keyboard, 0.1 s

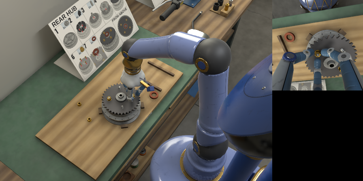R -8 1044 757, 0 100 0, -96 0 -28, 20, tips 0 -18 146, 15 9 146, -16 9 147. Camera 1157, 0 80 60, 100 0 0

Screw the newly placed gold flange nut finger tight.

-
